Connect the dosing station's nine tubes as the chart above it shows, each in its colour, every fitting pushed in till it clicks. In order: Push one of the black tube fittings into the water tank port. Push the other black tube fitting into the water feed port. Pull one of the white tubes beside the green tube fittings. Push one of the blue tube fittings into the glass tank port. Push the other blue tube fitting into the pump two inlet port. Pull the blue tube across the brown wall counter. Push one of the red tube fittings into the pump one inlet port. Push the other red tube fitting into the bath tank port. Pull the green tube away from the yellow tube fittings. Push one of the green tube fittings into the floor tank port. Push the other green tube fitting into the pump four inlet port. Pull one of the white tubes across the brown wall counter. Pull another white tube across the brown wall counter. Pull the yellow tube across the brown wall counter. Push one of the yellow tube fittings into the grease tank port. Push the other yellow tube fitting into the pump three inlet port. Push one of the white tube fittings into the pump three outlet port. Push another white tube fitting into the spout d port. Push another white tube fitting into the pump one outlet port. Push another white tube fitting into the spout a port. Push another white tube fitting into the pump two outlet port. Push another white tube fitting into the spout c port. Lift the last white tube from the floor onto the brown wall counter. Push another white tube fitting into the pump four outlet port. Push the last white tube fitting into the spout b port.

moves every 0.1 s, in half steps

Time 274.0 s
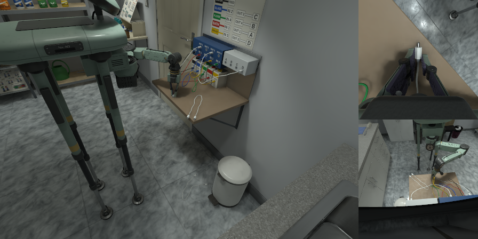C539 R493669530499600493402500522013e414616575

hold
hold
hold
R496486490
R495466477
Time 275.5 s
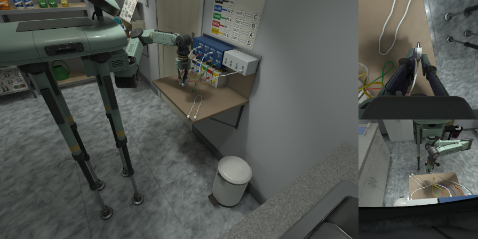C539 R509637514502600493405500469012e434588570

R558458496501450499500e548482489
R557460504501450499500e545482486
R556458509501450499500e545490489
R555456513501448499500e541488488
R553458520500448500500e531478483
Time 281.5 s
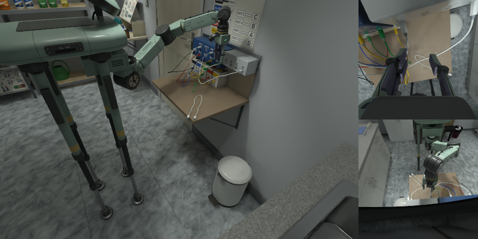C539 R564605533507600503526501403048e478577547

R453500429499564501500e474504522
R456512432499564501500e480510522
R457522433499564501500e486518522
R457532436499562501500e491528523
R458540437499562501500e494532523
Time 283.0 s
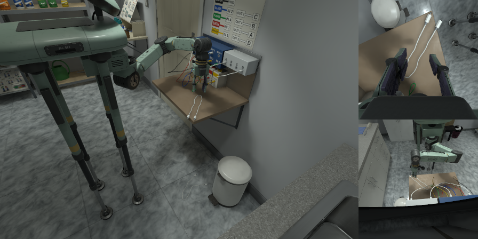C539 R532635488501600494401500483048e475596559

R458550449499562501500e524540496
R457552447500562500500e527540493
R458558449500550500500e526538492
R462560453499534501500e521536493
R471554464499518501500e516526493
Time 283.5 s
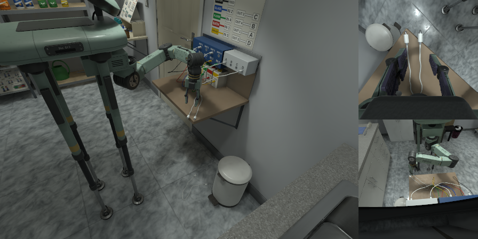C539 R520651474498600494405500532048e481606557

R483544477
R493526490
hold
hold
R500498500
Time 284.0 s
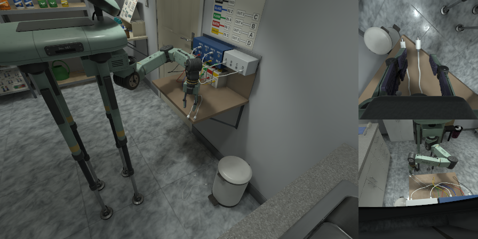C539 R519655472497600494405500533048e482608557

hold
hold
R500512500500498500476
R499524499
R499534499499496501500
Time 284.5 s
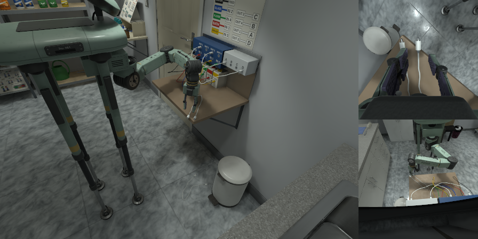C539 R518658472497600494405499532040e482610557

R497536497
R500538497
R499538496
R500536497
R499530499e499508501
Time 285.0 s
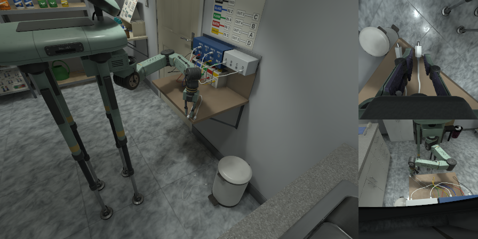C539 R518668471497600493405499530024e483615557

R499518499
hold
hold
R500502500500500500476
hold
hold
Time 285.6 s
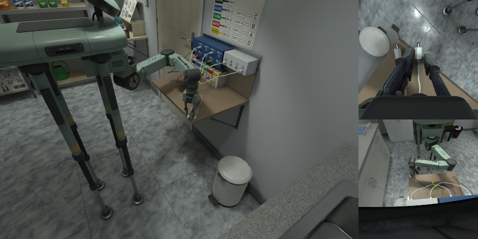C539 R518669471498600493405500530022e483615557

hold
hold
hold
hold
hold
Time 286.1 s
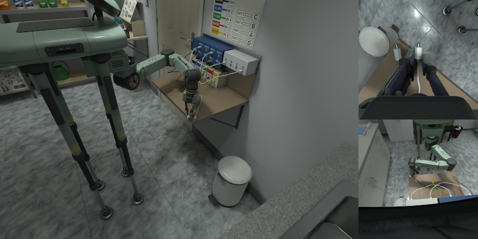C539 R518669471498600493405500530012e483615557

R500482503
R500458506499498501500
R497432517500488500500
R493422530500476500500
R485426551500464500500e447456529
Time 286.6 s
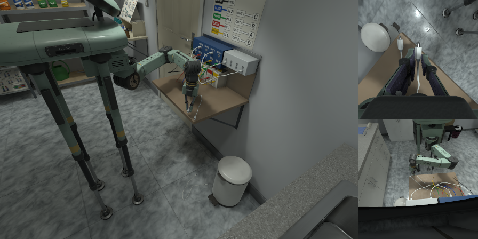C539 R518657475498600493402500522012e479610559

R479440568500454500500
R475448577501448501500
R474454582501448501500
R475456583501448501500e409478533
R474458585501448501500e406476527
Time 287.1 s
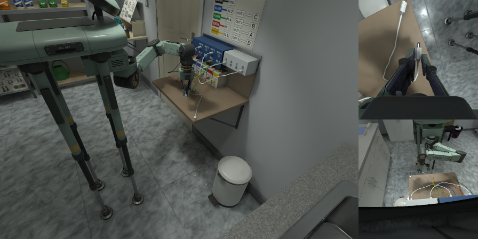C539 R512643494502600493402500478012e458603569

R475456583501448501500e408472520
R478456583501448501500
R486456586501446501500
R496456585500448500500
R509454586503448500500
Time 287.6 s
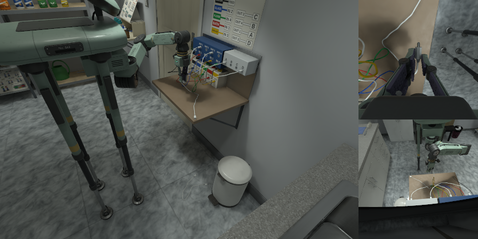C539 R507632516504600494423500436012e437598573

R516454585503448500500e462464492
R526458581503448500500e476462490
R532458581503448500500e489464489
R536458580500448500500e499464487
R537456581501448499500
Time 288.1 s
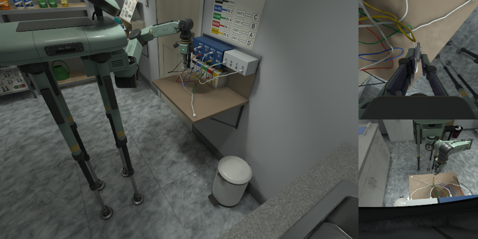C539 R514620538506600497461500408012e431589571

R534458581503448500500
R534458581503448500500
R536458580501448499500e520464483
R536458580501448499500e524464482
R536460582503446500500e531468481
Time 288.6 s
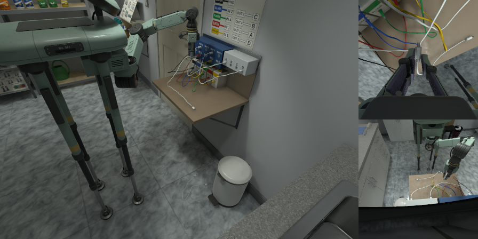C539 R523609559506600500507500400012e436580567

R537468581503448500500e538476482
R539480585503448500500e545484484
R541494583501452499500e550494488
R550512583501464499500e560506489
R556526571501480499500
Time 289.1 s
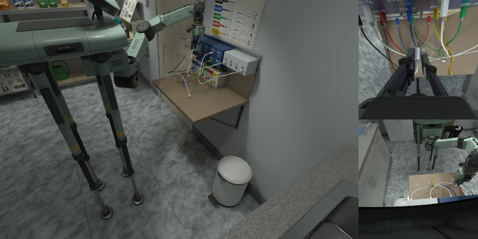C539 R534605581505600502548500412012e449577563

R549530553503490500500
R539524534
R521514516
hold
R503502500
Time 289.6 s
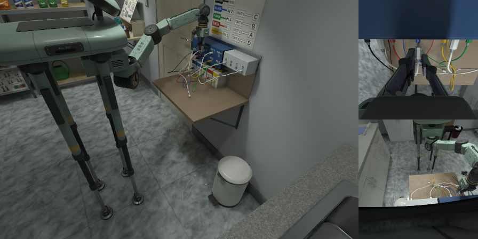C539 R542610589505600504552501415012e458581561

hold
hold
hold
hold
hold
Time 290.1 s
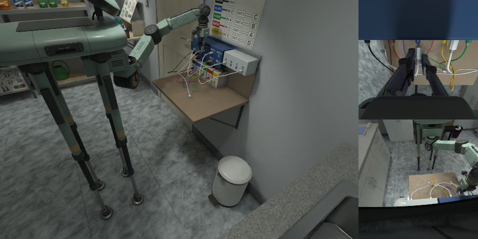C539 R542610589505600504552501415012e459581561

hold
R503500506
R507502510
R511502511
R514500509
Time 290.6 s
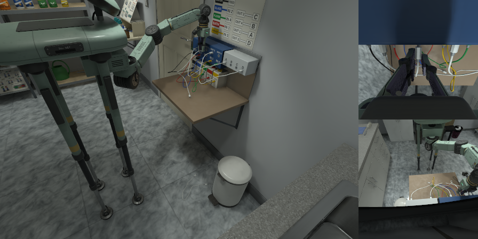C539 R543610590505600503552501415012e461581561

R515498507
R514500509
R518502510
R520504512
R517504509
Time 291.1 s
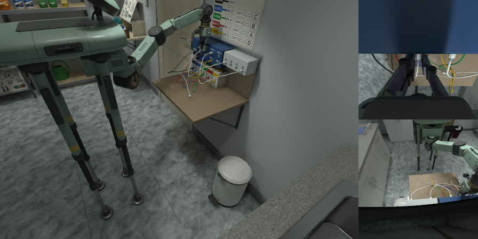C539 R546609592504600503552501415012e466582558

hold
hold
hold
R504504501
R497504497
